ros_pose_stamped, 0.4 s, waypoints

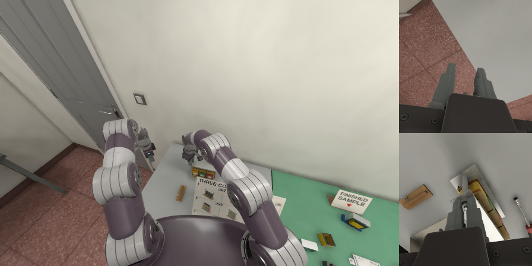R 495 92 156, 0 0 -100, 84 -54 0, 9. L 494 352 171, 0 0 -100, -82 -57 0, 31. Base. Camera 24 8 905, 70 4 -71, 6 -100 0
right_pose: {position: {x: 0.4945, y: 0.0920, z: 0.1561}, orientation: {x: 0.878, y: 0.479, z: 0.002, w: 0.002}}
right_gripper: {position: 0.0091}
left_pose: {position: {x: 0.4940, y: 0.3525, z: 0.1706}, orientation: {x: -0.885, y: 0.465, z: 0.000, w: 0.000}}
left_gripper: {position: 0.0307}
base: {forward: 0.0000, left: 0.0000, turn_left: 0.000}

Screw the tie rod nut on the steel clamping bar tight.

right_pose: {position: {x: 0.4955, y: 0.0922, z: 0.1561}, orientation: {x: 0.999, y: 0.044, z: 0.000, w: 0.000}}
right_gripper: {position: 0.0001}
left_pose: {position: {x: 0.4941, y: 0.3525, z: 0.1706}, orientation: {x: -0.885, y: 0.465, z: 0.000, w: 0.000}}
base: {forward: 0.0002, left: 0.0000, turn_left: 0.000}
